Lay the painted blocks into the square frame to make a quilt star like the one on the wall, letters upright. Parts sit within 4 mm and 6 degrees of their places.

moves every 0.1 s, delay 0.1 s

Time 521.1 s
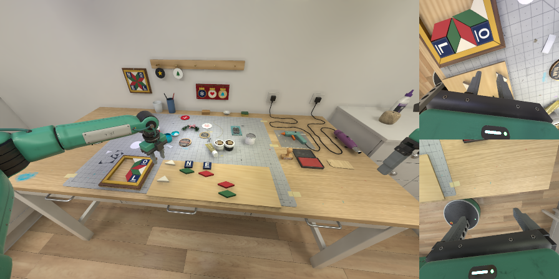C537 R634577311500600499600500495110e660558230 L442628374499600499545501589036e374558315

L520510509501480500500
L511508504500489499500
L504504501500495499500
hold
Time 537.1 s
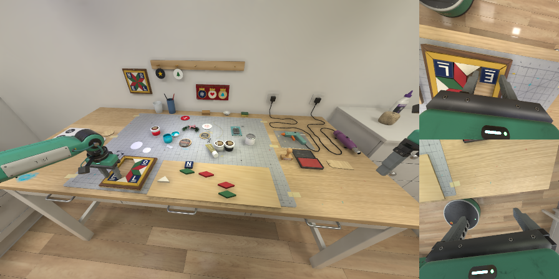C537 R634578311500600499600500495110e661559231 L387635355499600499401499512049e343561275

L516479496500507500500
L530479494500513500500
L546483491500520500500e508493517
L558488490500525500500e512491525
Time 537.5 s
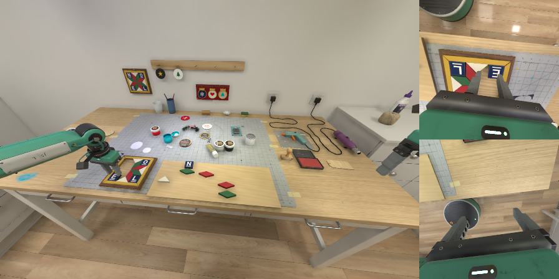C537 R634578311500600499600500495110e661559231 L396627354499600499404499527037e345559279

L564494489499528500500
L568498488499529499500
L569500488500530499500
L568500488500530499500
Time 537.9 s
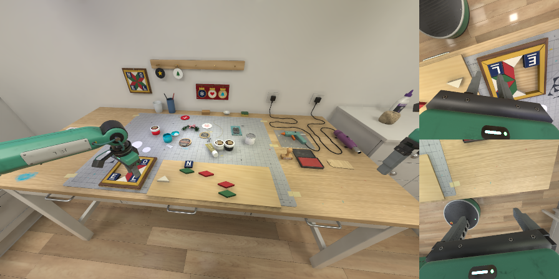C537 R634577311500600499600500495110e660559231 L424624349499600499423500564037e354557294

L568500488500530499500e535497544
L568499488500529500500e541495545
L568499488500529500500
L568500487500529499500
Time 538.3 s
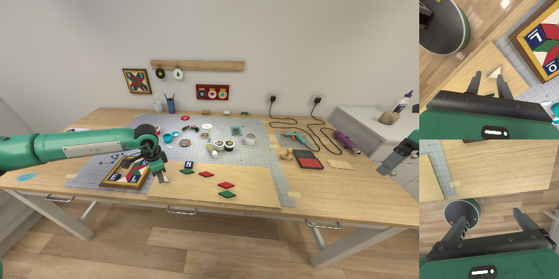C537 R634578311500600499600500495110e660559231 L454625344498600500458500591037e371556313

L568499488500530499500
L567500488500530499500e559501536
L567503488500529499500e562501532
L566506488500529499500
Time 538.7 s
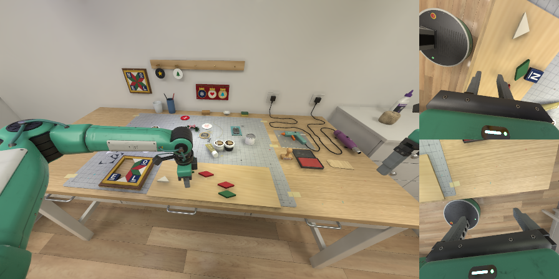C537 R634578311500600499600500495110e660559230 L484626338499600500503500600037e396557328

L565509488500528499500
L558511489500526499500
L548512491500521499500
L532510494500514499500
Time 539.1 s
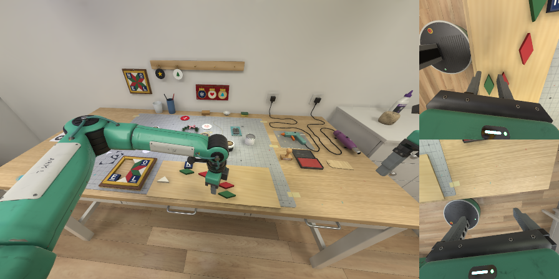C537 R634578311499600499600500495110e660559230 L510630333499600499542501591037e420561335

L517507496500508500500
L506504498
L501501499501501499500
hold
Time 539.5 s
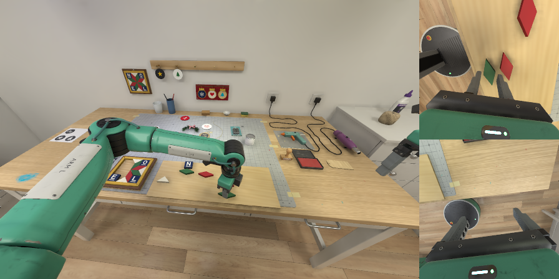C537 R634578311500600499600500495110e660559230 L518634332499600500551501586037e426563336

hold
hold
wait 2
L498499500
hold
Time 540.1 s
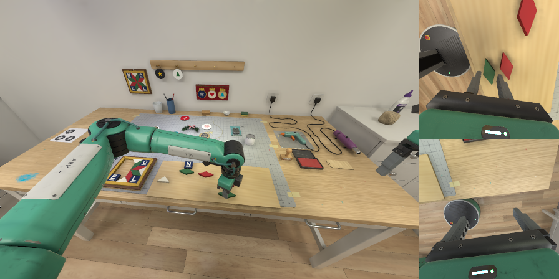C537 R634578311499600499600500495110e660559230 L518633332500600500551500586037e425563336

hold
hold
L499504499
L499508499
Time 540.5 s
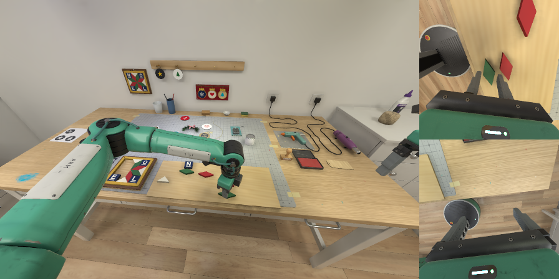C537 R634578311499600499600500495110e660559230 L517634332500600500551500586037e425563336

L499509499
L499507499
L499504499500500500500
hold
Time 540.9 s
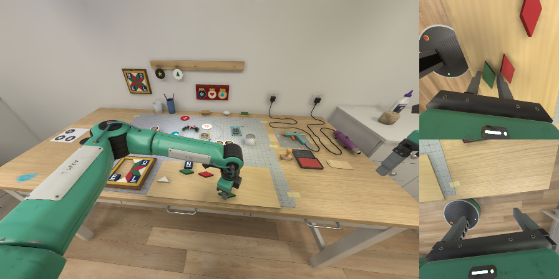C537 R634578311499600499600500495110e660559230 L517638332499600500551500586037e426565336

hold
L499499499500500500487
hold
hold
hold
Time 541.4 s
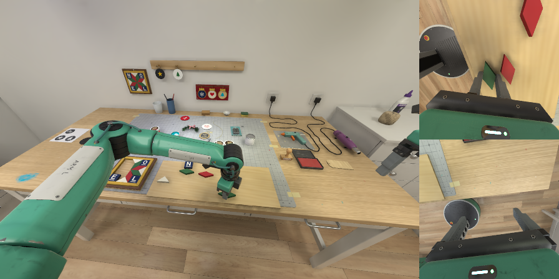C537 R634578311499600499600500495110e660559230 L517638332499600500551501586028e426565336

hold
L499499499500500500495
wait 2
L499493499
L499486499
L496480499500499500500
L491476500500498500500
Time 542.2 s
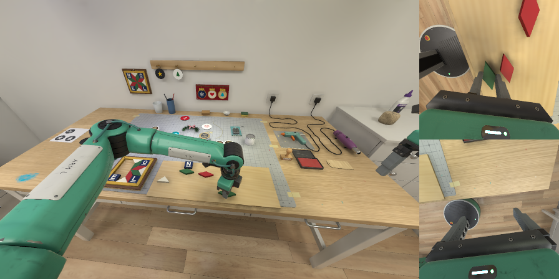C537 R634578311499600499600500495110e660559230 L517634332499600500551501586028e425562336

L479478503500494500500
L465483506500490500500e465487494
L449491509500486500500
L438497511500483500500
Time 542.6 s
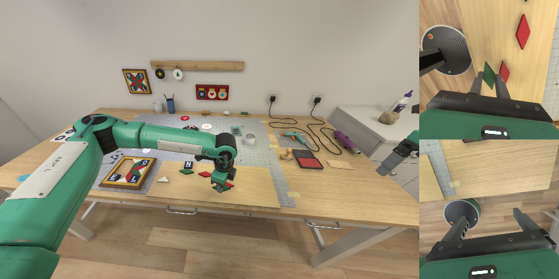C537 R633578311499600499600501495110e660559231 L506625335499600500541500591028e410557333

L432499513500482500500
L431499513500481500500
L432499512500481500500e444498470
L432500512500481501500e448496467
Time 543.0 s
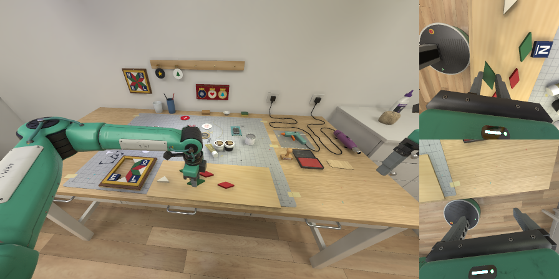C537 R634578311499600499600500495110e660558230 L478625341500600500515500599028e384557322

L431500513500481501500
L431500513500481500500
L431498514500480500500
L430500513500480500500
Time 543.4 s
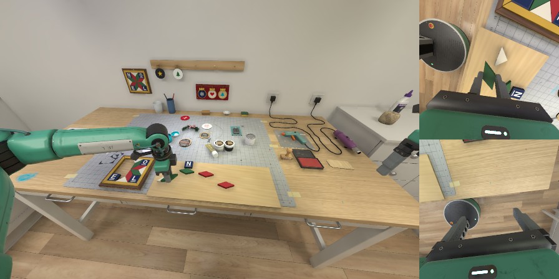C537 R634578311499600499600501495110e660559230 L448625347500600499486501599028e363557305

L431502513500481500500e468501461
L431504513500481501500e474501465
Re500500502 L433506513500481501500e479503469
L435509512500482501500e483504472
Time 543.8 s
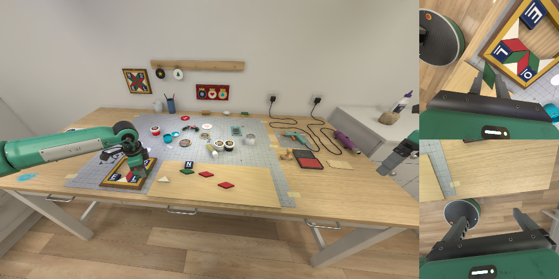C537 R634579311500600499600500495110e661559230 L419628354500600499458501591028e350559289

L446510510500485500500e488505479
L458509508500488500500e493503487
L475508504500493501500
L488505501500497501500
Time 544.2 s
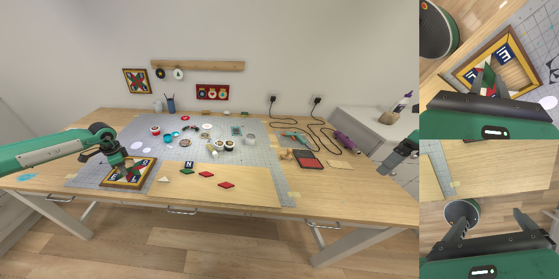C537 R634578311500600499600500495110e661559231 L398631358500600498440501580028e347560282

L496502500
hold
hold
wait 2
L501499499
